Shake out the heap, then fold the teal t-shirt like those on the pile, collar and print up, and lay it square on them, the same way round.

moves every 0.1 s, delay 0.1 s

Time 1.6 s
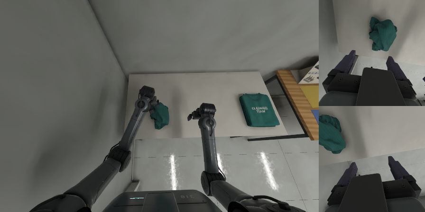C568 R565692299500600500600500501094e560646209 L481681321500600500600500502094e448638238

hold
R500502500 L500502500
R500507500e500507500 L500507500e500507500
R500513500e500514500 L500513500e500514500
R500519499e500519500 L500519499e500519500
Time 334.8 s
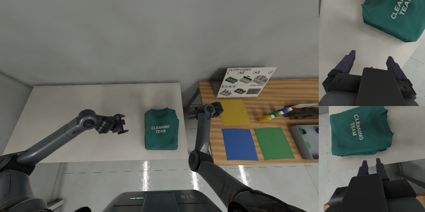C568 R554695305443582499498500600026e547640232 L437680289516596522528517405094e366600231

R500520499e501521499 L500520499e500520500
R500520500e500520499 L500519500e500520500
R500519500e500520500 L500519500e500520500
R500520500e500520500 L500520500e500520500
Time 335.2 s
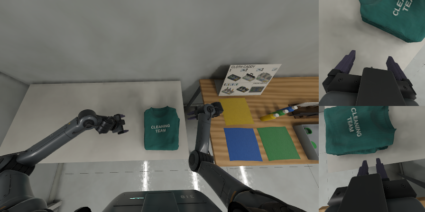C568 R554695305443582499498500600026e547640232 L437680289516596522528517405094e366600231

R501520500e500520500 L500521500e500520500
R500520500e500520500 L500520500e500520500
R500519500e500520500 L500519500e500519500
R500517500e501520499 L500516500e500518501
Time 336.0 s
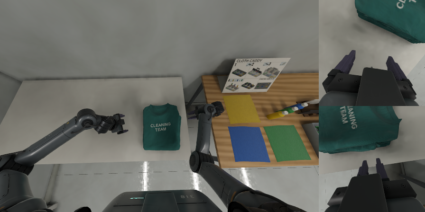C568 R554693304443582499498500600026e548641231 L437678289516596522528517405094e365601232

hold
hold
L500501500
R500505500e500504500 L500505500e500505500
R500513500e500512500 L500513500e500513500
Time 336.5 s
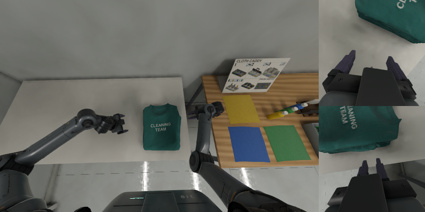C568 R554693304443582499498500600026e548641231 L437678289516596522528517406094e365600232

R500520500e499519500 L500520500e500520500
R500522500e499521501 L500523500e500522500
R500521500e500521500 L500521500e500521500
R500515500e501518499 L500515500e500517501
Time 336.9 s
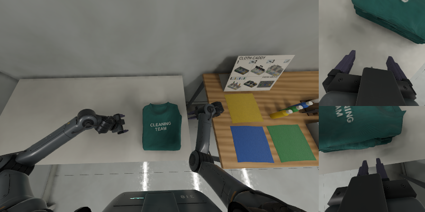C568 R554694305443582499498500600026e547640232 L437679289516596522528517405094e365600232

R500507500e501510499
L500501500
hold
hold
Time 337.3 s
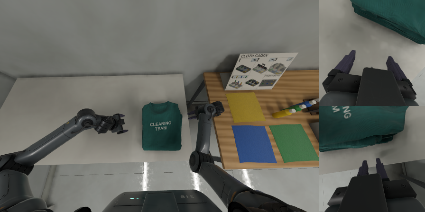C568 R554693305443582499498500600026e548641231 L437678289516596522528517405094e365601232

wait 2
B499501500
B499503500
B500505500
B500507500
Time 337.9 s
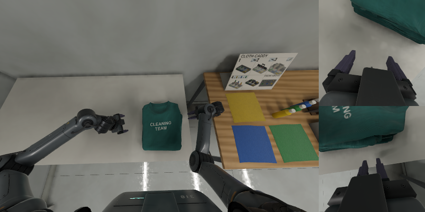C568 R554693305443582499498500600026e548641231 L437678289516596522528517405094e365601232

B499508500
B499509500
B499510500
B499510500
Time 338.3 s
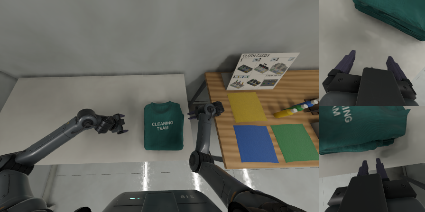C568 R554693304443582499498500600026e548641232 L437678289516596522528517405094e365601232

B499509500
B500508500
B500506500
B500504500
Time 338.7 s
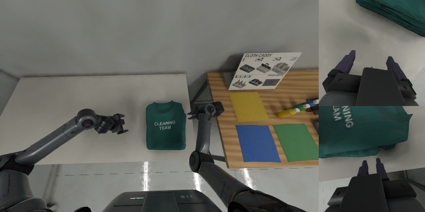C568 R554693304443582499498500600026e548641232 L437678289516596522528517405094e365601232

B500503500
hold
hold
R500500500
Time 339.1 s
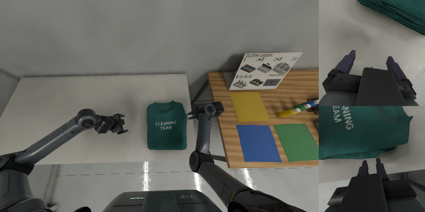C568 R554693305443582499498500600026e548641231 L437678289516596522528517405094e365601232

B499501499
B499503499
B500503500
B500503501
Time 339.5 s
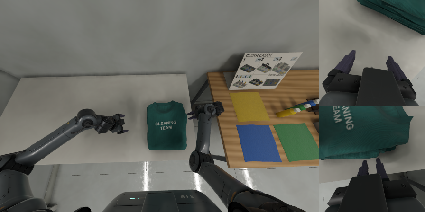C568 R554693304443582499498500600026e548641231 L437678289516596522528517405094e365601232

B500504500
B500504500
B500504500
B499505500
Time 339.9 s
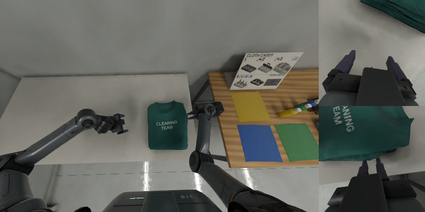C568 R554693304443582499498500600026e548641231 L437678289516596522528517405094e365601232

B499505500
B500505500
B500505500
B500505500
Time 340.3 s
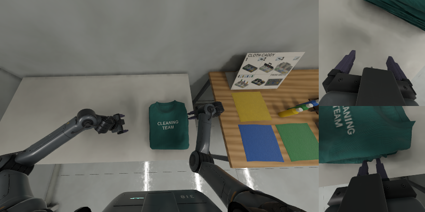C568 R554693304443582499498500600026e548641231 L437678289516596522528517405094e365601232

B499505500
B499505500
B500505500
B500505500
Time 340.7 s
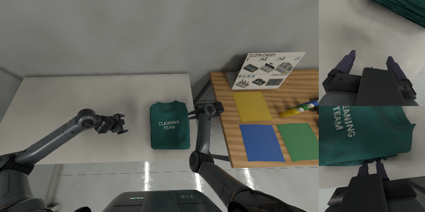C568 R554693304443582499498500600026e548641231 L437678289516596522528517405094e365601232

B500505500
B500504500
B500504499
B499503499
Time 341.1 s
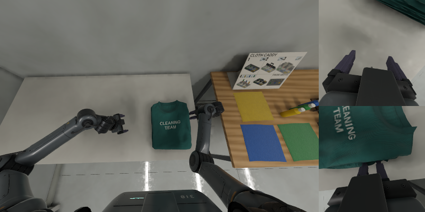C568 R554693304443582499498500600026e548641231 L437678289516596522528517405094e365601232

B499503500
B500503501
hold
B500501500
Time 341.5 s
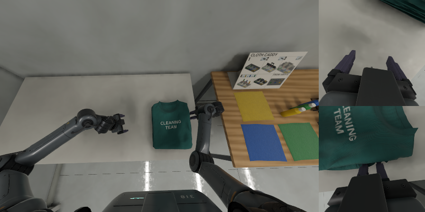C568 R554693304443582499498500600026e548641232 L437679289516596522528517405094e365601232

hold
hold
hold
hold
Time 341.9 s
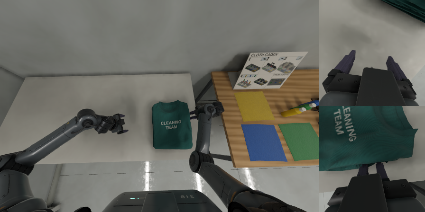C568 R554693304443582499498500600026e548641231 L437678289516596522528517405094e365601232

hold
hold
B500493500
B500478500
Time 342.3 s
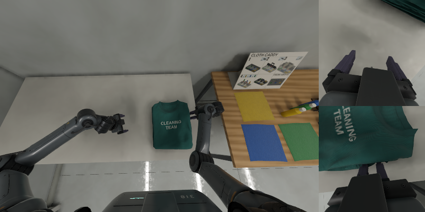C568 R554693304443582499498500600026e547641231 L437678289516596522528517405094e365601232

B500463500
B500455500
B500456500
B500465500
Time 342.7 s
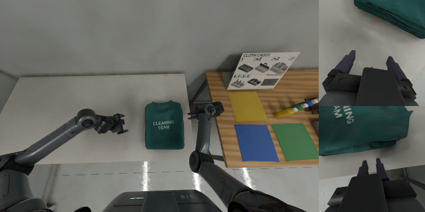C568 R554693304443582499498500600026e545641231 L437679289517596522528517405094e362601232

B500482500
hold
hold
hold
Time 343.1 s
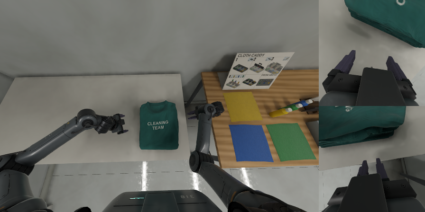C568 R554693305443582499498500600026e548641231 L437678289516596522528517405094e366601232

hold
hold
hold
L506496502498502501500
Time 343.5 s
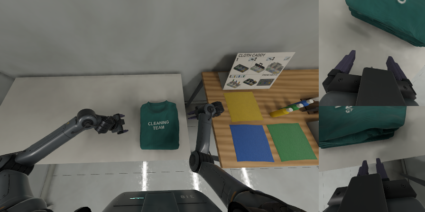C568 R554693305443582499498500600026e548641231 L437678289516596522528517405094e365601232

L516492503496503501493
L527488506495505501500e519504534
L532485507493507501488e524497546
L534485508492507502500e528492551
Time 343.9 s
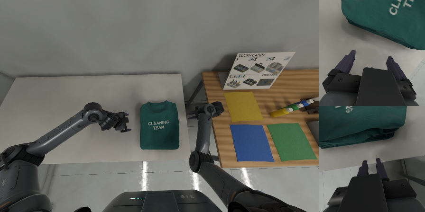C568 R554693304443582499498500600026e548641231 L445675291516597515522512403094e370603240

L536488507492507502490e532489550
L537493506493507502500e533486546
L538497505495506503497e535486542
L539498505497504503500e536486537
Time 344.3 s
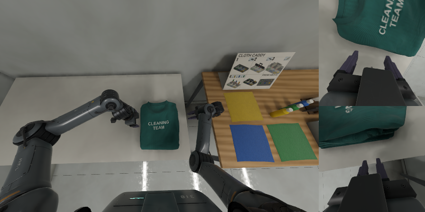C568 R554693305443582499498500600026e548641231 L461670294514599503511501401076e384598261

L539499506499503502500e536484533
L539501506500502502500e536483530
L539501505500502502495e539483527
L539501505500502502500e541481524
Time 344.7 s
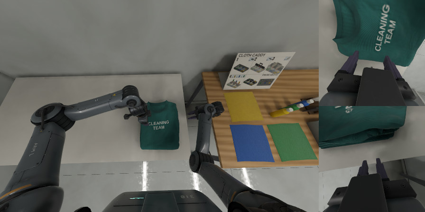C568 R554693305443582499498500600026e548641231 L478670296510600501507500400071e400591276

L539501506499502502497e543478522
L539501505499502502500e545478519
L539501504500502502500e546479515
L539502504500502501500e547480511
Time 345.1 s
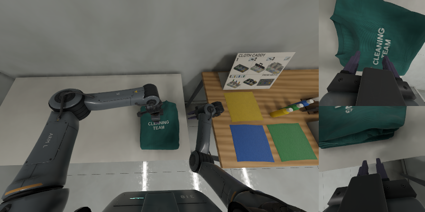C568 R554693305443582499498500600026e548641231 L495671298507600500504500400068e420582286

L538503504500502501500e545487506
L538507504
L537512503
L534518502
